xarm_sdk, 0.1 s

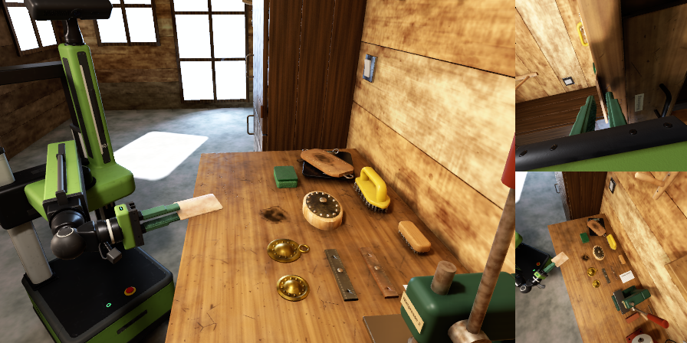R 642 54 3, 33 95 0, 0 0 -100, 20. Camera 1275 -345 495, -58 68 -46, 76 65 0
arm.set_servo_cartesian([642.0, 53.8, 2.8, -90.1, -0.2, -19.0])
arm.set_gripper_position(156)

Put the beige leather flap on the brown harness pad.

arm.set_servo_cartesian([645.3, 68.6, 2.7, -90.1, -0.2, -19.0])
